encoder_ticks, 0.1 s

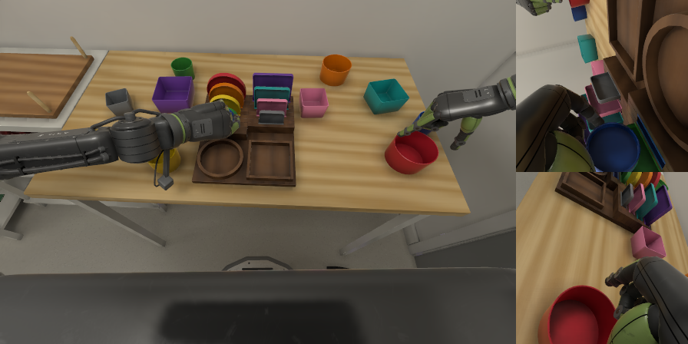R joints 80 84 -84 93 124 -71 -67, 402 -400 93, -3 1 -100, 34 94 0, 71, tips 15 -12 123, 15 104 124, 6 44 74, -10 40 66, -21 39 59. L joints 72 56 -94 129 12 -32 -4, 474 84 95, 86 -5 -51, 6 100 -1, 36, tips 15 -12 124, 15 -82 125, 6 -45 62, -10 -42 56, -22 -41 51. Torso joints 408. Base. Head -1 61. Camera 88 -2 509, 49 -1 -87, -1 -100 0
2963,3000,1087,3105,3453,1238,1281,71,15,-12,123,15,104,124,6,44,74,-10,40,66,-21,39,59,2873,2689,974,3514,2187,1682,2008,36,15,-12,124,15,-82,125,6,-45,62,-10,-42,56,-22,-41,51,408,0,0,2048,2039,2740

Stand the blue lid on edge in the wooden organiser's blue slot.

2962,3002,1087,3108,3454,1242,1285,71,15,-11,124,15,106,124,6,44,74,-10,41,66,-21,38,58,2871,2689,973,3510,2185,1686,2006,21,16,-25,123,16,-69,124,6,-45,62,-11,-42,56,-21,-41,52,408,0,0,2048,2041,2739
